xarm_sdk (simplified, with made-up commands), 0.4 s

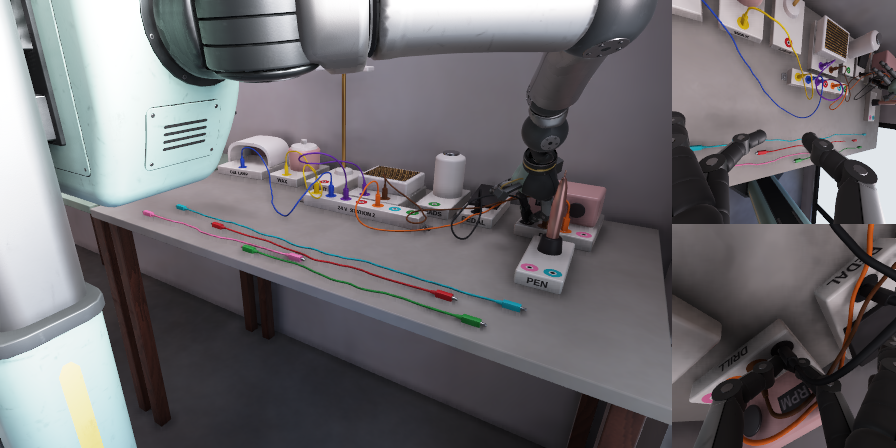R 717 -411 829, 49 5 -87, 49 82 31, 0, tips 0 -9 143, 23 99 132, 0 2 146, -23 100 132. L 483 275 1024, 31 -46 -83, 0 -88 48, 40, tips 0 30 145, 23 -103 129, 0 -28 146, -23 -103 129. Base. Camera -255 -529 1180, 77 50 -39, 54 -84 -1
right.set_servo_cartesian([716.6, -411.0, 829.1, 160.2, 22.0, 141.5])
right.set_gripper_position(0)
right.move_thumb(0.0, -8.5, 143.3)
right.move_index(23.0, 99.0, 131.7)
right.move_middle(0.0, 2.0, 146.0)
right.move_ring(-23.0, 99.8, 131.6)
left.set_servo_cartesian([482.7, 275.4, 1023.8, 149.9, -16.1, 8.9])
left.set_gripper_position(271)
left.move_thumb(0.0, 29.9, 144.8)
left.move_index(23.0, -102.8, 128.8)
left.move_middle(0.0, -28.0, 146.1)
left.move_ring(-23.0, -102.8, 128.8)
base.move(0.0, 0.0, 0.0)

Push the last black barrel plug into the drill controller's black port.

right.set_servo_cartesian([716.4, -410.8, 829.5, 160.2, 22.0, 141.5])
right.move_thumb(0.0, 28.0, 115.1)
right.move_index(23.0, 88.6, 139.2)
right.move_middle(0.0, -47.2, 92.0)
right.move_ring(-23.0, 90.2, 139.2)
left.set_servo_cartesian([482.4, 275.2, 1024.0, 149.9, -16.1, 8.9])
left.move_thumb(0.0, 29.7, 144.7)
left.move_index(23.0, -101.8, 128.9)
left.move_middle(0.0, -28.3, 146.1)
left.move_ring(-23.0, -101.9, 128.8)
base.move(0.1, -0.1, 0.0)
